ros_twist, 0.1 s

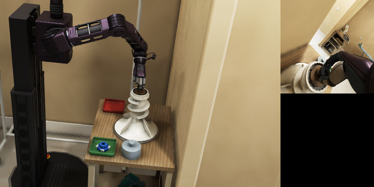R 503 -63 282, 0 0 -100, 11 -99 0, 29, tips 13 18 105, 19 59 105, 5 60 105, -9 34 55, -18 33 50. Base. Camera 472 -1764 1208, 2 87 -50, 99 4 10

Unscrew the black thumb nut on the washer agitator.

twist: {linear: {x: 0.000, y: 0.004, z: -0.006}, angular: {x: -0.02, y: 0.00, z: 2.12}}
gripper: {position: 0.011}
thumb: {thumb_x: 0.000, thumb_y: 0.000, thumb_z: 0.000}
index: {index_x: 0.000, index_y: 0.000, index_z: 0.000}
middle: {middle_x: 0.000, middle_y: 0.000, middle_z: 0.000}
ring: {ring_x: 0.000, ring_y: 0.000, ring_z: 0.000}
little: {little_x: 0.000, little_y: 0.000, little_z: 0.000}
cmd_vel: {linear: {x: 0.000, y: 0.000}, angular: {z: 0.00}}
